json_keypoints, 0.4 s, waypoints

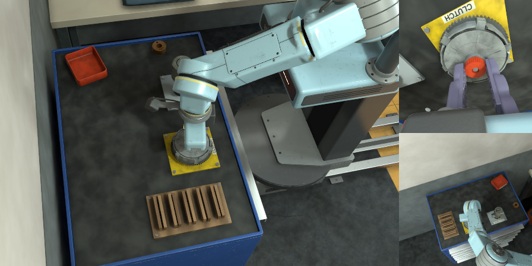R 486 295 64, -1 0 -100, 19 98 0, 24. Camera 653 800 935, -18 -49 -85, -97 23 7
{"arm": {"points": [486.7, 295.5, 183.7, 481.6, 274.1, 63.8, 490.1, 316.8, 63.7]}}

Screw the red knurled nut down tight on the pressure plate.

{"arm": {"points": [494.7, 291.9, 183.8, 504.9, 268.2, 63.6, 484.1, 317.7, 64.1]}}
